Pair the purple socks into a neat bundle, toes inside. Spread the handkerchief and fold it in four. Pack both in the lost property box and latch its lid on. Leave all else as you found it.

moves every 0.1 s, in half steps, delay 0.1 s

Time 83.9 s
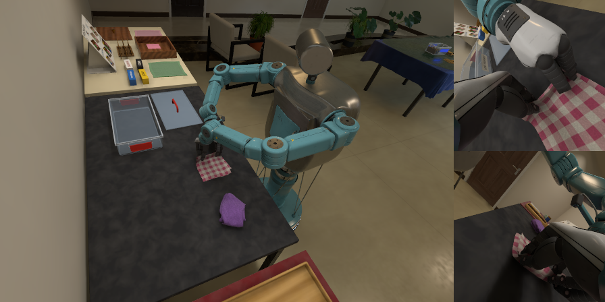C544 R511708456509594467537466413000t514535626i522548625m502550626e511652559 L490708447500596473549477416000t516463625i521450626m507451625e557643398

hold
hold
R500500502t504531487i497483492m502491495 L500500502t502471487i498518491m498508495
R497500504t503515494i499500499m501502498 L497500504t501487494i499504497m497498498
R497500508t502496498i500514501m500514500 L497500508t499506499i500486501m497485501
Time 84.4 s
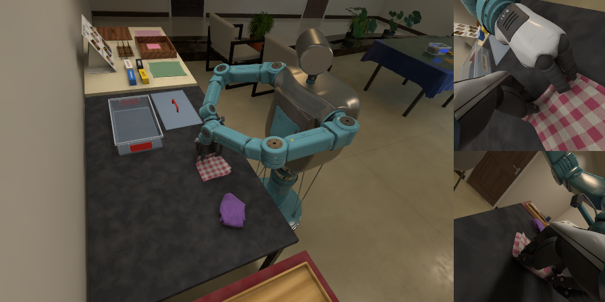C544 R511708457509594467537466413000t514535625i522549625m503550626e511652559 L490708448500596473549477416000t516463625i521449626m507451625e557643399

R494500511t501489499i500520500m501518500 L494500511t499513499i500482500m499483500
R494498515t501485500i499520499m502517499 L494498515t499516500i500481499m499482500
R493498519t500490500i499511499m501508499 L493498521t500510500i500490499m500491500
R490496525t500496500i500503500 L490496525i500497500
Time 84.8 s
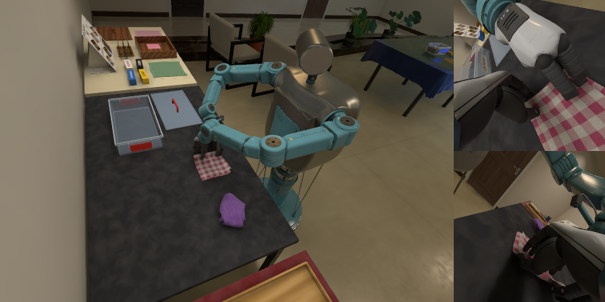C544 R510708459509594467537466413028t515526624i521569625m504569625e512652562 L489708450500596474549477416028t515475624i521431625m504432625e556643402

R488494529 L488494529e491508533
R488486529 L488486529i500501500m500501500e491506531
R488478525t500501500 L490478525t500499501i500501500
R491466519 L494466515500500500500
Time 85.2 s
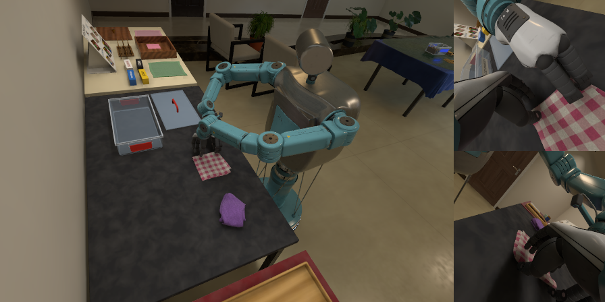C544 R507706465509594467537466413031t515524624i521570625m504570625e513650567 L487706456500596474549477416031t515476624i521430625m504430625e554643408

R494458513 L497456504500498500500t500499500
R493456509504502501500e497468510 L506452485504492503500
R491460507508504501500 L513454464508486503500
R489470506512506502500 L523462437509478505500
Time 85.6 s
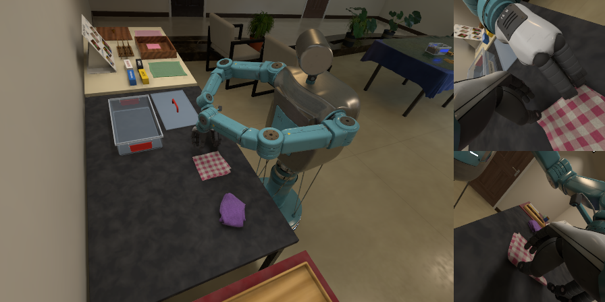C544 R506697468508595468536468412030t515524624i521570625m504570625e513645569 L487697455500597475553479418029t515475624i521431625m504431625e555639402

R487478506514506502500 L534468420511472506500e544482393
R485484508514506502500 L540472409515468506500e557484387
R483484506514506502500 L541476403515466506500
R483486508516508502500 L541476403515466508500
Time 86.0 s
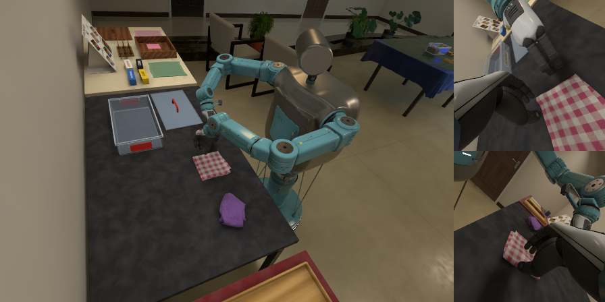C544 R503693470505597477533477408030t515524624i521570625m504570625e512639568 L494690438499599484570489429029t515475624i521431625m504431625e567636379

R483486508516508502500 L541474403515466508500
R485486506516506502500 L541476403515466506500
R485488506516506502500 L540476405513466506500
R483488508516508502500 L540478407513468506500e585492442
